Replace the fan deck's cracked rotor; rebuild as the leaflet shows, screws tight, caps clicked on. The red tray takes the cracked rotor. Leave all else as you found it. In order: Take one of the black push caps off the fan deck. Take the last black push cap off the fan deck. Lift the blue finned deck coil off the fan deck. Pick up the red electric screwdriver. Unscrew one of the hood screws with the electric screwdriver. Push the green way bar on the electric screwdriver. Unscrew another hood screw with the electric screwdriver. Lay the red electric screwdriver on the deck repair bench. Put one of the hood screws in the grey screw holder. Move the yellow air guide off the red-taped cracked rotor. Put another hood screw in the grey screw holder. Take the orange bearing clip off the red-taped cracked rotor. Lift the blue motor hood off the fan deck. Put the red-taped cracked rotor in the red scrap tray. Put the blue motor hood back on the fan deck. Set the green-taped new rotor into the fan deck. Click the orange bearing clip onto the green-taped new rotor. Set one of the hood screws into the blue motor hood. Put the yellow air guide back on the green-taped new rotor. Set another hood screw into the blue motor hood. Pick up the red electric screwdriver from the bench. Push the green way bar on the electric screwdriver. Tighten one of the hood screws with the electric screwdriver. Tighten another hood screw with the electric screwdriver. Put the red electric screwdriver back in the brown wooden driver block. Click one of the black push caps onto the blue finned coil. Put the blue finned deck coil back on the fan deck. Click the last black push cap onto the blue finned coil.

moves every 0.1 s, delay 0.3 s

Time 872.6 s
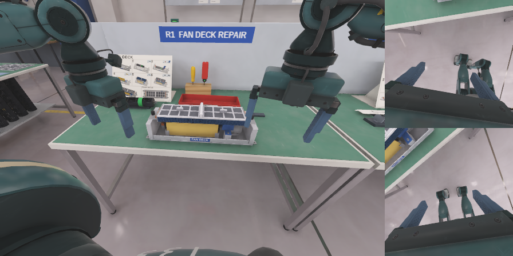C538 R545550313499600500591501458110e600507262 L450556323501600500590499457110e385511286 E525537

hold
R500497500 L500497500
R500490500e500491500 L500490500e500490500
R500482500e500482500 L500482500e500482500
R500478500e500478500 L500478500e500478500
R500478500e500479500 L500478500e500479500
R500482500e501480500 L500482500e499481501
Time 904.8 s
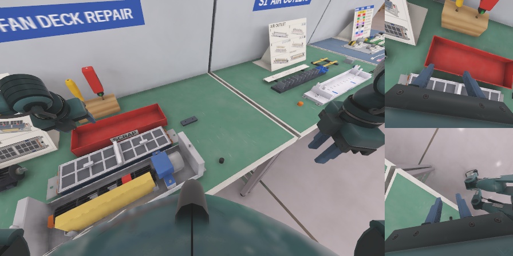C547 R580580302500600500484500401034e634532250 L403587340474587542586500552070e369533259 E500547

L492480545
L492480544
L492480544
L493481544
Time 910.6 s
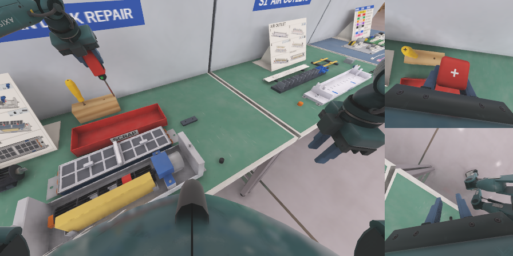C547 R580580302500600500484500401034e634532250 L414559385495588547594488532042e390521290 E500547

L549497475500512493500
L549498475500512493500
L549498475501511492500e498500498
L549499475501511492500e499500499
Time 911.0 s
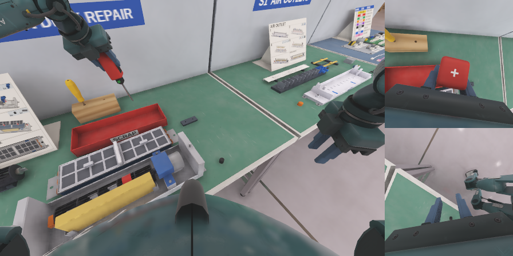C547 R580580302500600500484500401034e634532249 L433558376511587548596479518042e386522286 E500547

L549499475500511492500e501503502
L548499475500511492500e503503504
L549499475501512492500e504502505
L548498475501512492500e506503507
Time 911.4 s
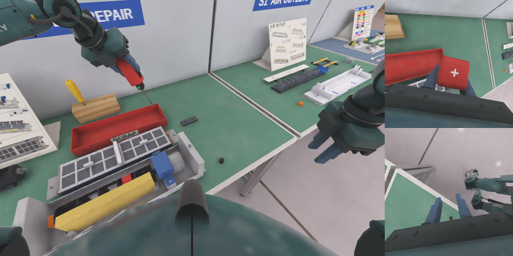C547 R580580302500600500484500401034e634532250 L454558365529585545594467502042e386523286 E500547

L548499474501511492500e507503508
L547499474501511492500e509502509
L545498476500511493500
L539498479500509494500
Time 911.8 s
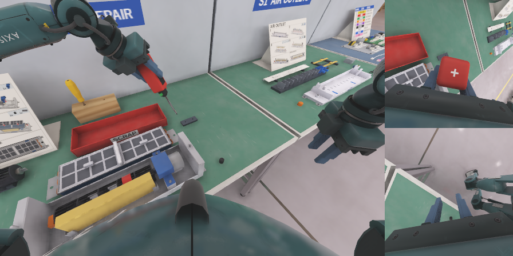C547 R580580302500600500484500401034e634532249 L475558354546580539589456485042e388524289 E500547

L531499483501507495500
L520499488501505496500
L512499493500503497500
L506499497
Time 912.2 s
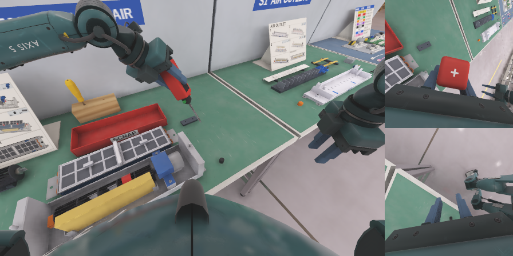C547 R580580302500600500484500401034e634532249 L492558345558575533582449473042e393525294 E500547

hold
hold
hold
hold
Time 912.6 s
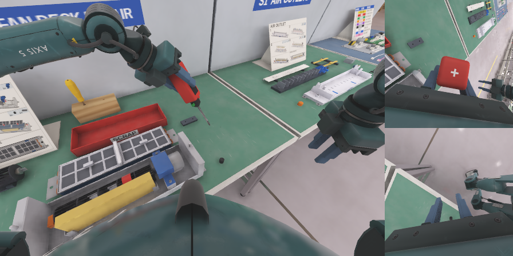C547 R580580302500600500484500401034e634532250 L496558343560573531580447471042e394525295 E500547

B500500501
B500500508
B499501521
B498502535
B497503548
B497504558
